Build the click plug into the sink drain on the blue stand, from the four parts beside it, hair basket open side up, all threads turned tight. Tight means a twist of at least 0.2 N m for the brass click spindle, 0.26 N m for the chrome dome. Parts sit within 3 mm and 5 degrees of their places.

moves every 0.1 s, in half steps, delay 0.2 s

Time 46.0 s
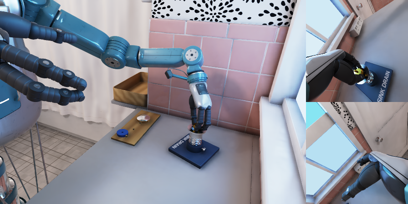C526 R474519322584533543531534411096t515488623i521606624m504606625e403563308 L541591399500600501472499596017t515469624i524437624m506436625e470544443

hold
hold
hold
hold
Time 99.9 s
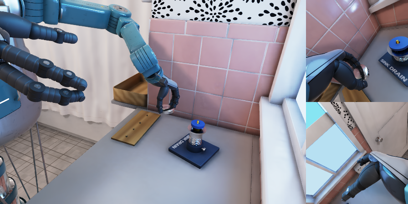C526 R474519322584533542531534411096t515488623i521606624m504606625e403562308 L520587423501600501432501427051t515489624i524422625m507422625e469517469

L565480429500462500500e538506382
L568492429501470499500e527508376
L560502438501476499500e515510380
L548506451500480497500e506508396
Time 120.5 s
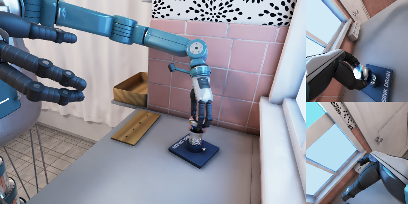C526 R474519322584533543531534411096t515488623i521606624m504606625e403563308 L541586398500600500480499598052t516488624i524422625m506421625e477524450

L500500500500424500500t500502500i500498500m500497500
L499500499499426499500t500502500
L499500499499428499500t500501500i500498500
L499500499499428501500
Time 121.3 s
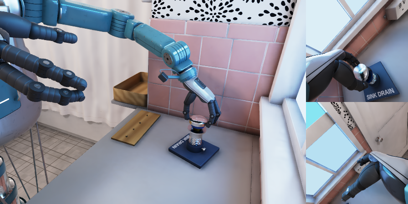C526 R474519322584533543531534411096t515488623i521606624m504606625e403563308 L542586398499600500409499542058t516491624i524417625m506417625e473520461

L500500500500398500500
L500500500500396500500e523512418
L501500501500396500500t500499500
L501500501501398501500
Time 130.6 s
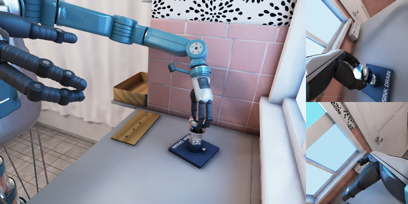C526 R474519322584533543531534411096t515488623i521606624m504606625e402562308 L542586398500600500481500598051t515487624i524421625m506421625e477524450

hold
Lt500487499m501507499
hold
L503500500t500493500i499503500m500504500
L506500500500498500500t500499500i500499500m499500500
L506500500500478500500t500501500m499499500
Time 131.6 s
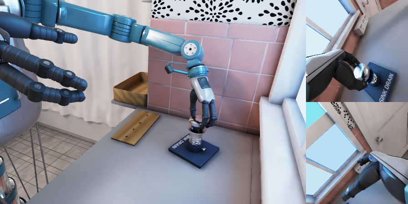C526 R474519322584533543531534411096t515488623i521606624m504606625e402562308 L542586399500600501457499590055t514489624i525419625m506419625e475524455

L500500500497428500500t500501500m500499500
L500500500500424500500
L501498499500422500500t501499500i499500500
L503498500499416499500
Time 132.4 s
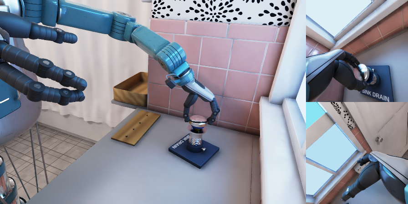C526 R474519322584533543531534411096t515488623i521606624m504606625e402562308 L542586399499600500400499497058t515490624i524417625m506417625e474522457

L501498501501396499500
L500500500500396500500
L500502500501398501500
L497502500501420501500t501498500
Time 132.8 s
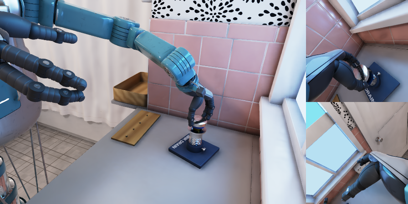C526 R474519322584533542531534411096t515488623i521606624m504606625e403562308 L543586399501600500429500430059t514491624i524417625m506417625e479525441

L496500499501460501500
hold
hold
L500502500500500500500
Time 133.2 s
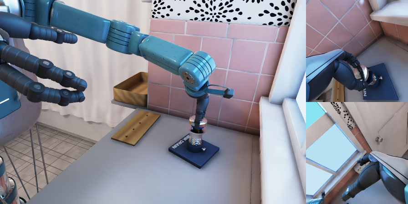C526 R474519322584533543531534411096t515488623i521606624m504606625e403562308 L542586399500600500467500405058t515490624i524417625m506417625e479527422

L500502500i500503500m500503500
Li500505500m500505500
L500500500500502500500t500499500i500501500m501500500
L500500500500504500500t500494500i500501500m500501500
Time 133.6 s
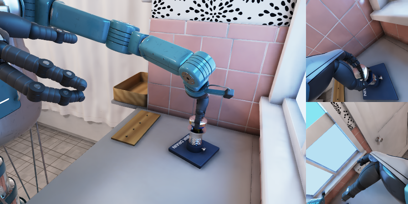C526 R474519322584533543531534411096t515488623i521606624m504606625e403562308 L542586399500600500467500405057t515490624i524418625m506418625e479527422

L500500500500510500500t500489499i500502500m500503499
L503500500500542500500t501485499i500505500m500506499e502494554
L503500500500578500500t500487499
L501500501499598501500t501486499i500507500m500507499
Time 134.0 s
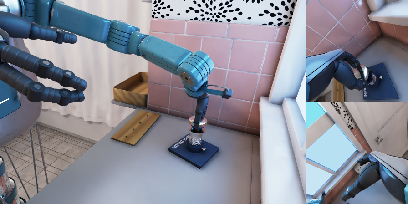C526 R474519322584533543531534411096t515488623i521606624m504606625e402562308 L542586398500600500461500408052t515487624i524420625m506420625e479527423

L501500501499602501500i499506499
L501500501500604500500e481482597
L501500501500604500500
L500500500499604501500
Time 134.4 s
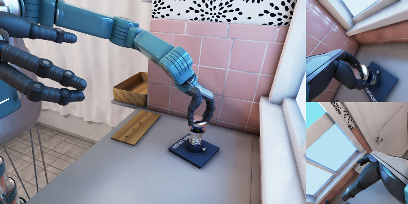C526 R474519322584533543531534412096t515488623i521606624m504606625e403563308 L542586398500600500411500454051t516488625i524422625m506421625e478525443

L500502500497602500500
L501502501499592499500e486480542
L501500501499582499500
L501502501500576500500t499485498
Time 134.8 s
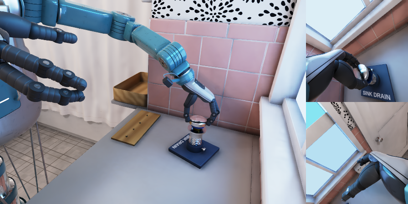C526 R474519322584533543531534411096t515488623i521606624m504606625e402562308 L542586398499600500403499525051t516487625i523421625m506421625e474522459

L503500500500574500500
L503500500500572500500
L503502500499572499500
L503500500499578499500
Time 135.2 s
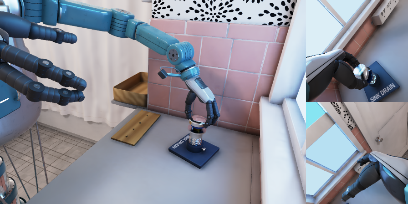C526 R474519322584533543531534411096t515488623i521606624m504606625e402562308 L542586398500600501431499572051t516487625i523421625m506421625e473520461

L503500500500578500500
L501500499499552501500t497486498
L501500499497522500500
hold
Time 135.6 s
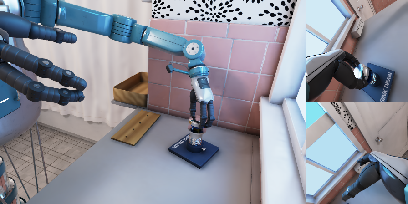C526 R474519322584533543531534411096t515488623i521606624m504606625e402562308 L542586398500600501476499597051t517487625i524421625m506421625e476524453

hold
hold
L504500498500498500500t499492499i500503500m500503499
L504500498500490500500t500499500i500501500m500501500
L504500498501464499500t500501500i500499500m500499500
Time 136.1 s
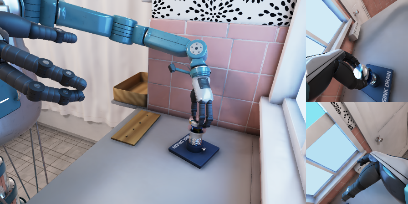C526 R474519322584533543531534411096t515488623i521606624m504606625e402562308 L542586398500600500481500598051t516487624i524421625m506421625e477524450

L503500500501436499500t500501500i500498500m500498500
L500500500500424500500t500501500i500497500m500497500
L499500499497426500500t501501500i500497500m500497500
L499500499497428500500
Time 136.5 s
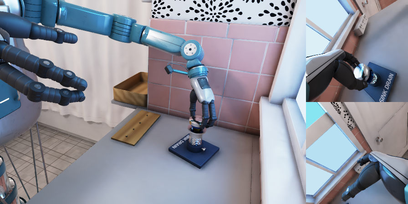C526 R474519322584533543531534411096t515488623i521606624m504606625e402562308 L543586398500600501457499590055t515489624i524420625m506420625e475523456

L499500499499428501500
L503498500500424500500
L503498500499420499500m500499500
L503500500499410499500t499500500
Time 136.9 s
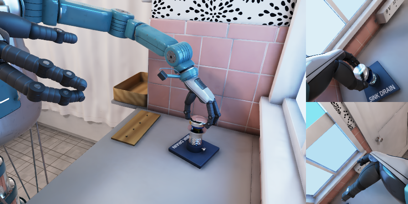C526 R474519322584533543531534411096t515488623i521606624m504606625e402562308 L542586398499600501418499557058t516490624i524417625m506417625e473520461

L501500501500402500500
L501500501500398500500e523514434
L501500501501396499500
L500500500501396499500
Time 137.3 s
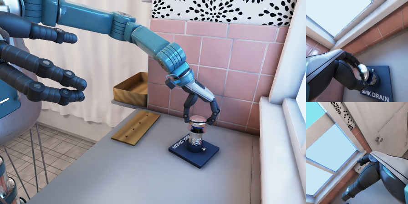C526 R474519322584533543531534411096t515488623i521606624m504606625e402562308 L542586398499600500400499497059t515490624i524417625m506417625e475523456

L500500500500398500500
L499502501501398501500e512506389
L497502500501404501500
L499498499501438501500t501498500
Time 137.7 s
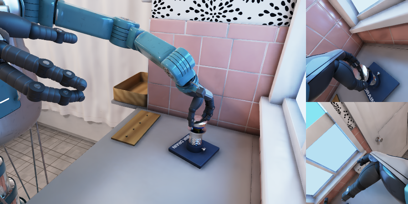C526 R474519322584533542531534411096t515488623i521606624m504606625e402562308 L543586399501600499429500430059t515491624i524417625m506417625e479526438

L497500500t500499500
L499500501
hold
hold
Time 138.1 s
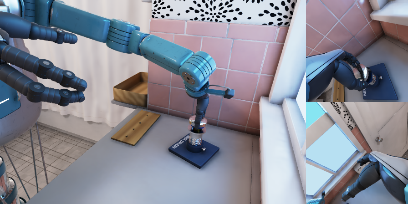C526 R474519322584533543531534411096t515488623i521606624m504606625e403562308 L542586398500600500468500405058t515490624i524417625m506417625e480526422

Lt500495500i500505500m500505500
L501500501500502500500
Li500505500m500505500
L501500501500510500500i499500500m501500500
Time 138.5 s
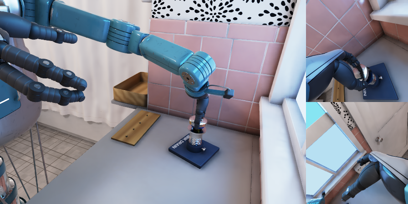C526 R474519322584533543531534411096t515488623i521606624m504606625e403562308 L542586398500600500467500406057t515489624i524417625m506417625e480526422

L503500500500544500500t500491499i500502500m500502499
L503500500499580499500t501486499i500504500m500504499
L500500503500598500500i500505500m500505499e493490611
L499500504500600500500t500485498i499506499m500507499
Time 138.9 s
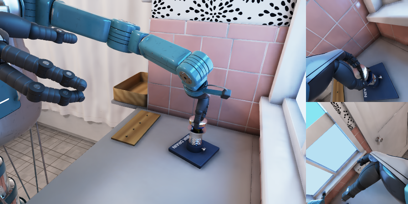C526 R474520321584533543531535411096t515488623i521606624m504606625e402562308 L543586398500600500455500411053t516488625i523420625m506420625e480526427

L502500504500602500500t498485498
L502500504500602500500t497486498
L502500504500602500500i500504500e478478575
L502500504500602500500m500505499
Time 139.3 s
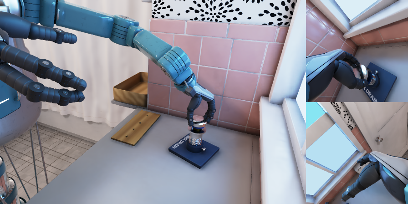C526 R474519321584533543531535412096t515488623i521606624m504606625e403563308 L542586398500600500407500463050t517487625i523423625m506421625e477524448

L503500506500592500500
L503500506499582501500e492484523
L503500506499576501500t496488498
L506500505499572499500i499504499
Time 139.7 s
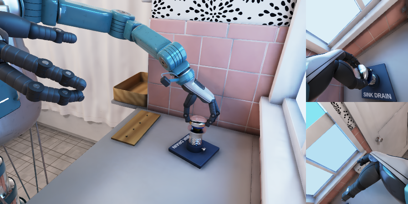C526 R474519322584533543531534411096t515488623i521606624m504606625e402562308 L542586398500600501406500533050t517487624i524422625m506421625e473521460

L506500505499570499500t496489499m500505500
L507500504500572500500i499503500
L507498504501578499500
L507500504499578499500t495488498m500505499e520530434
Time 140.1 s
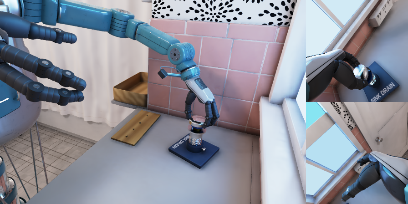C526 R474519322584533543531534411096t515488623i521606624m504606625e402562308 L542586398500600500435500576050t517487624i524422625m506421625e473520460

L507500501497552500500e512522446
L504500498500522500500
Lt495489499m500504499
L506500500500500500500
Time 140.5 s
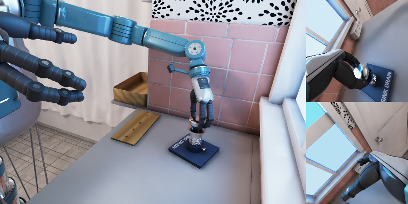C526 R474519322584533543531534411096t515488623i521606624m504606625e402563308 L542586398500600500479500598051t517487624i524421626m507421625e476525450

L506500500
hold
L503502500500500500500
hold
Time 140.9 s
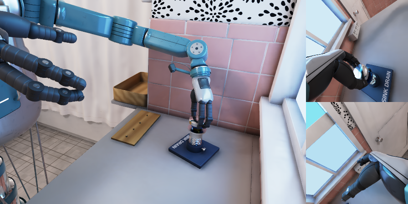C526 R474519322584533543531534411096t515488623i521606624m504606625e402562308 L542586398500600500481500598051t516487624i524421626m507421625e477525449

hold
L503500500
Lt497493499i500503499m500503499
L506500500500496500500t500498500i500501500m500501500
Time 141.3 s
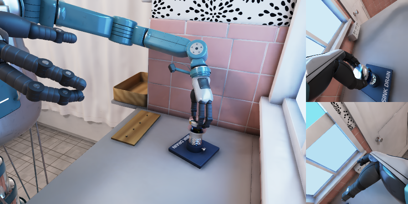C526 R474519322584533543531534411096t515488623i521606624m504606625e402562308 L542586398499600500481500598051t516487624i524421626m507421625e476525449

L507500498500486500500t500501500i500499500m500499500
L507500501501458499500t500501500i500498500m500499500
L504500501501434499500t500502500i500498500m500498500
L500500500499426499500t500502500i500498500m500497500
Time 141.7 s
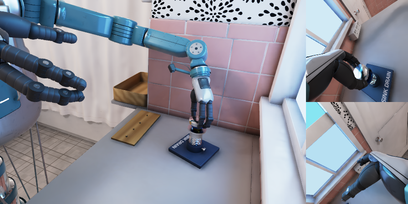C526 R474519322584533543531534411096t515488623i521606624m504606625e402562308 L542586398499600500477500597053t516488625i524421626m507420625e476525450

L499500499497428500500i499498500
L499500499499428501500
L500500497500426500500i500498500
L500500500500424500500t500499500i500499500
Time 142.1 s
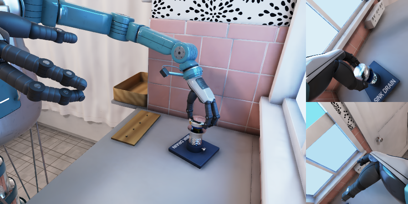C526 R474519322584533543531534411096t515488623i521606624m504606625e402562308 L542586399500600501434499575058t516490624i524418626m507417625e473522460

L501498501499420499500
L504498501499410499500
L503500500500402500500t499500500
L503500500500398500500
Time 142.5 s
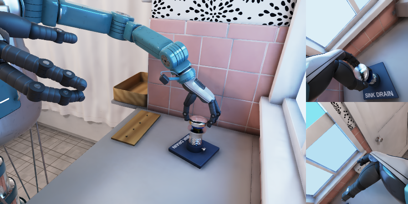C526 R474519322584533543531534411096t515488623i521606624m504606625e402562308 L542586398499600500404499529059t516490624i524417626m507417625e473522460

L501500501501396499500t500499500e523514418
L500500500501396499500
L500498500500398500500
L500500500501398501500
